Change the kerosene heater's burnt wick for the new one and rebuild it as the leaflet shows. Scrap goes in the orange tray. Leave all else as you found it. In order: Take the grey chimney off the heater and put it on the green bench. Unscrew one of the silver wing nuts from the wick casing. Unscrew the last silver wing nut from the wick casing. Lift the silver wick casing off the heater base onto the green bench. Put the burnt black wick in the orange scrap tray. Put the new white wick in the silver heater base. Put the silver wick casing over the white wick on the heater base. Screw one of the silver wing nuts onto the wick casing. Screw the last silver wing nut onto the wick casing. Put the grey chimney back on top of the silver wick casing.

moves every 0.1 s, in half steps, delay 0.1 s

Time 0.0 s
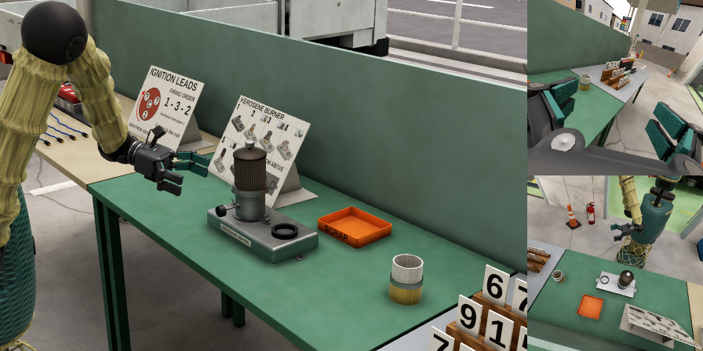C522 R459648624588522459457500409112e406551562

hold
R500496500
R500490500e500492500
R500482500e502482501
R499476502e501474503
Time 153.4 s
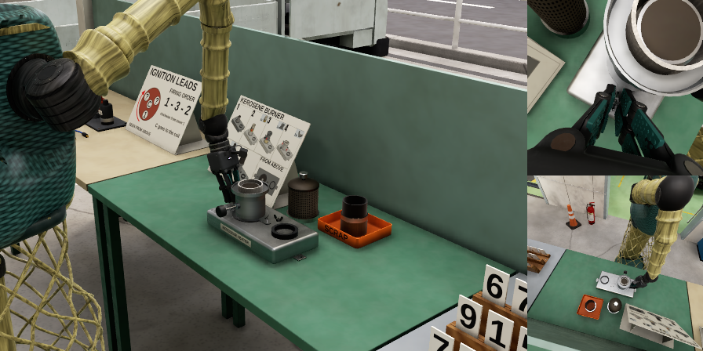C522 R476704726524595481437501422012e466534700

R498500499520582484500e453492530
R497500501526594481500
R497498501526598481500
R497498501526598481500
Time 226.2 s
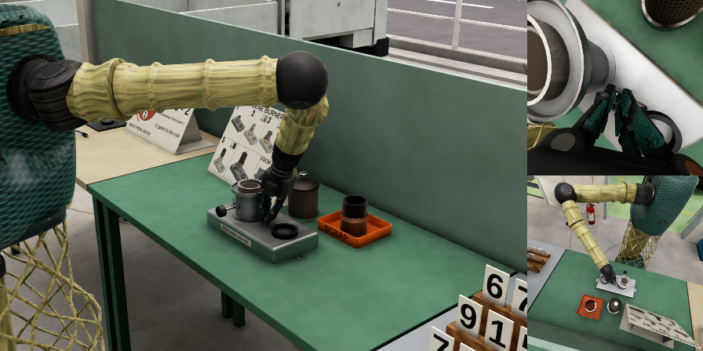C522 R502705693476595519584530455012e518579585

R497498501476596519500
R497498501474600521500
R497498501474600519500e500480519
R497498501474600519500
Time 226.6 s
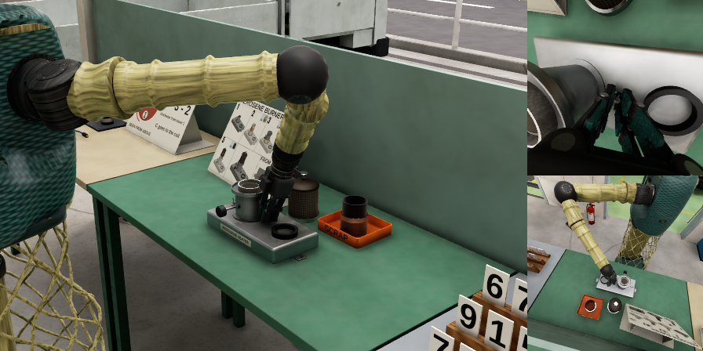C522 R502705693475595519535527410012e518576587

R498498499474600519500
R500498500474600521500e500476519
R500500500474600521500
R500500500474600519500e498474523
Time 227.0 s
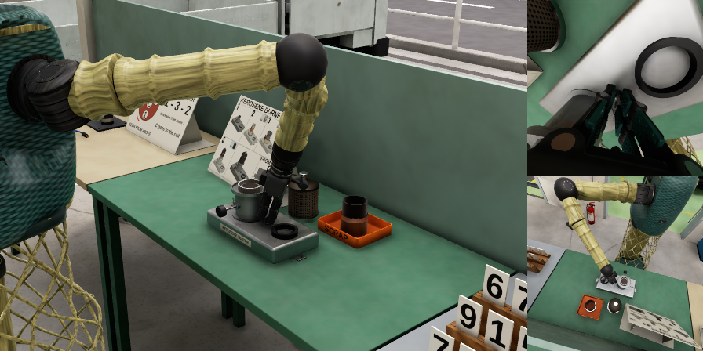C522 R502705693475595519453505412012e518570592

R497500501474600519500
R497498501474600521500
R498498499474600521500e495462539
R498498499474600519500
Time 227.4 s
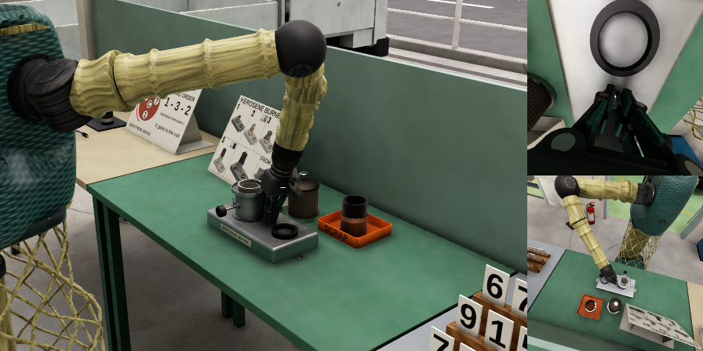C522 R502705693475595519410485459013e517564597

R498500499474600519500e492458548
R497498501474600521500
R497498501474600521500
R499498502474598521500e486458559
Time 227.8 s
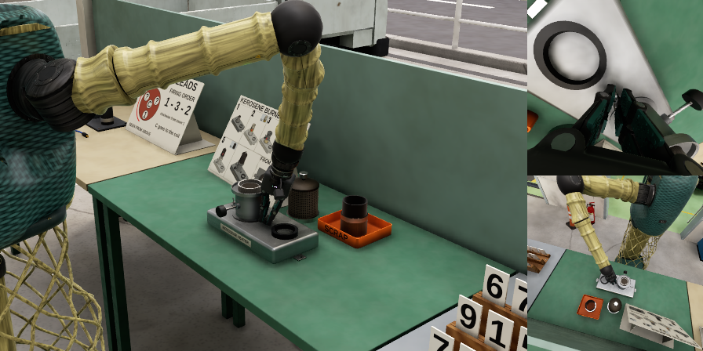C522 R502705693475595519411470535012e516556607

R497498501474598521500
R499498502474600519500e484462558
R499498502474600519500
R498500499474600521500
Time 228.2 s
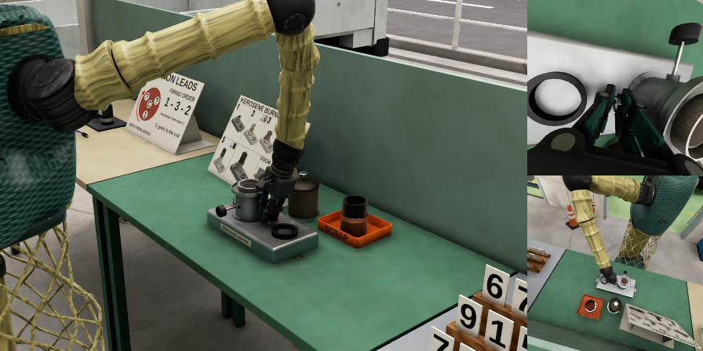C522 R502705693476595519473474593012e512545623

R498500499474600521500
R499498502474594519500
R499498502483560511500
R499500502494524504500
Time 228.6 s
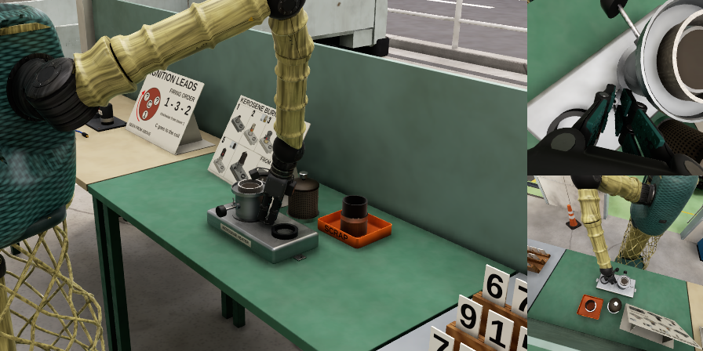C522 R502705693475595519537492592012e509541632

R500500500500504500500
hold
hold
R497498501499504502500
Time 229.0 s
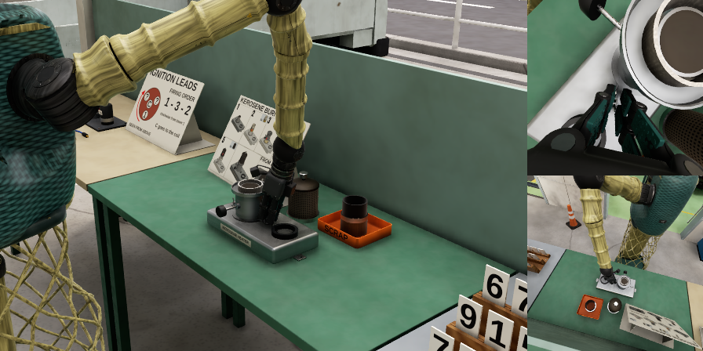C522 R502705693476595519547495588012e508540633

R497498501497512503500
R498498499492534506500e494494513
R499500502486558510500
R499500502482570515500
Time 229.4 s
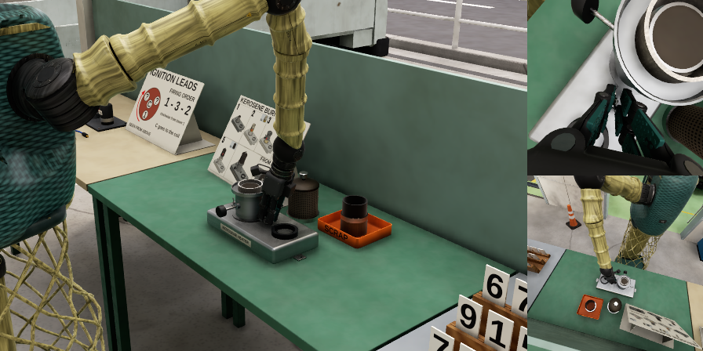C522 R502705693475595519557499582012e507539635

R499498502480572514500
R499498502480574514500
R499498502483572513500
R499498502486554510500
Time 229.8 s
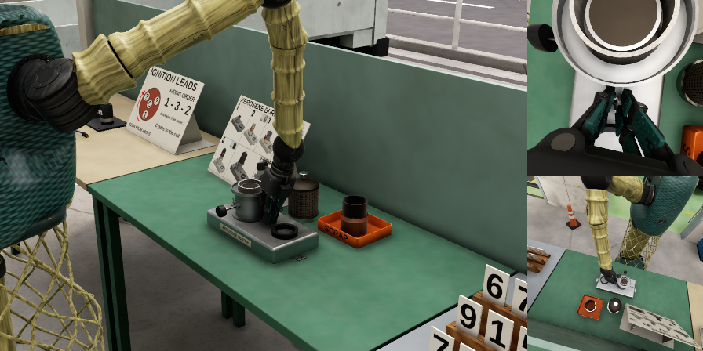C522 R502705693475595518590516540013e504537642

R500500500491536507500e494494513
R500500500494526504497
R497500501501492498500
hold
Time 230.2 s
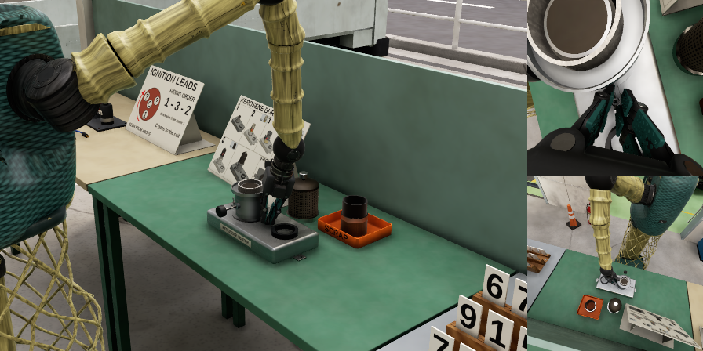C522 R502705693475595519597523510014e503536645

hold
hold
hold
R500498500499506502500
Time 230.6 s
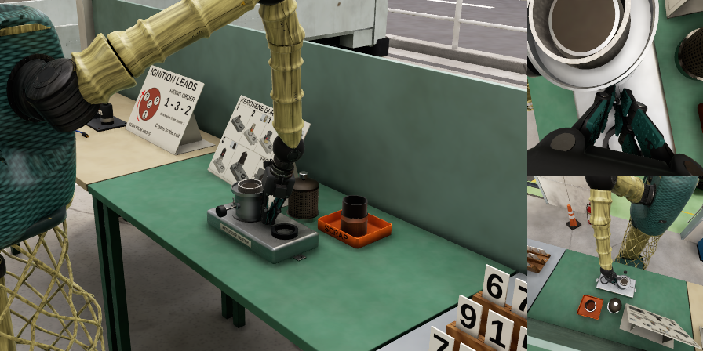C522 R502705693475595518596522518012e503536646

R501500498499516504500
R501500498492536506500
R501500498486556510500
R500500500483566513500
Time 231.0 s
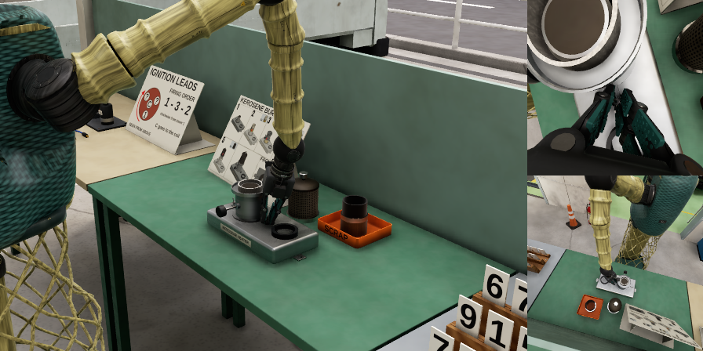C522 R502705693475595519597524505014e502536647

R500500500483566513500
R500500500506478496500
hold
hold
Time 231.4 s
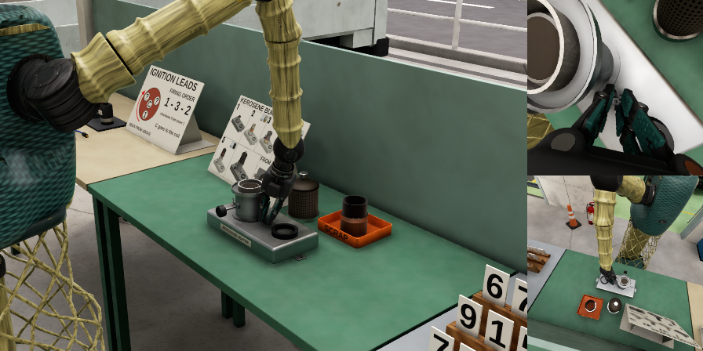C522 R502705693475595519594528481012e501535649

hold
R497498501
R497496501501494498508
R500494500504482495500
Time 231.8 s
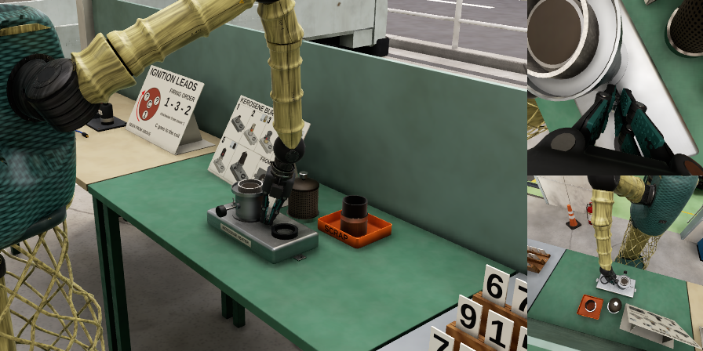C522 R502705693475595519596527490011e502535648

R503488499505478493500
R504478495504480495500
R506462494503486497500
R512440489e479450474
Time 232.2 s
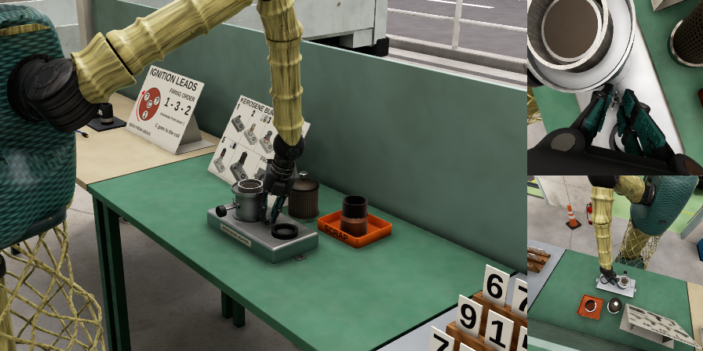C522 R503702692476595519597524506019e500531646

R518424491499502497500e468438476
R519422500498512495500e458432492
R519424519497526490500e447432513
R522426541498540482500e432430538
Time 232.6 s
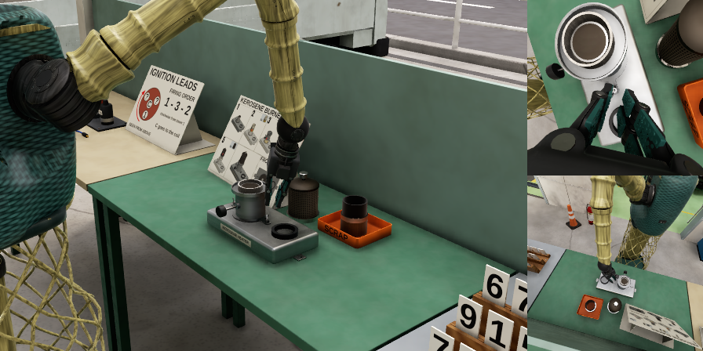C522 R507688691478596519598521504019e495521642

R526434560501552479500
R529446574504558476500
R535462582506560477500
R539482590510558478500
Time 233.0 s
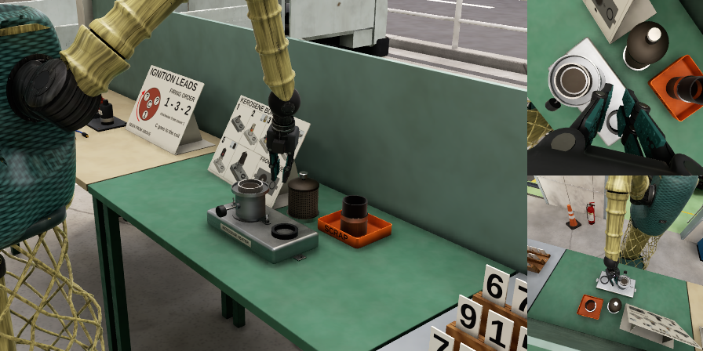C522 R513673704504597524593506463019e477506657

R539496590514552479537
R535500582517546482500
R528500567516538484500
R520500547513528487500
